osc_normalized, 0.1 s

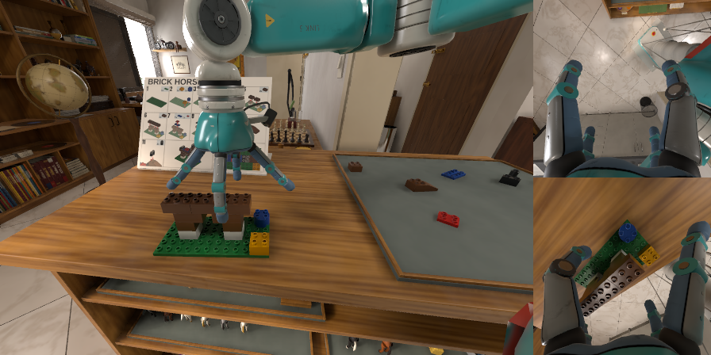R 401 -159 929, -2 1 -100, -80 60 2, 107, tips 0 -60 123, 95 0 110, 0 60 124, -95 0 110. L 305 326 1307, -1 0 -100, 0 -100 0, 126, tips 0 73 123, 73 0 123, 0 -73 123, -73 0 123. Base. Head -35 28. Camera 151 -53 1092, 72 -51 -46, -58 -82 0

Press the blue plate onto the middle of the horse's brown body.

[-0.026, -0.094, 0.065, 0.001, -0.001, 0.014, -0.47, 0.000, 0.000, 0.000, 0.000, 0.000, 0.000, 0.000, -0.022, 0.001, 0.000, 0.000, 0.000, 0.000, 0.000, 0.000, 0.000, 0.000, 0.000, -1.00, 0.000, 0.000, 0.000, 0.000, 0.000, 0.000, 0.000, 0.000, 0.000, 0.000, 0.000, 0.000, 0.000, 0.000, 0.000, 0.000, 0.000]
